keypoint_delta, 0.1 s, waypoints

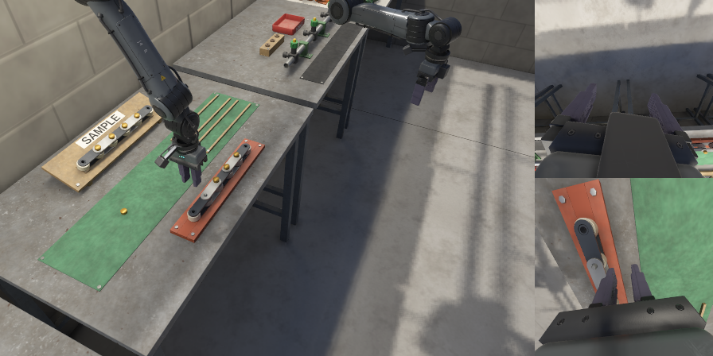R -207 797 786, -1 100 0, -90 -1 43, 28. L 522 685 1080, 0 100 0, -65 0 -76, 94. Base. Camera 1726, 1 71 71, 100 -2 0

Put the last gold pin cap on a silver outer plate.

R427510477503500498503500499 L500500500 B500500500
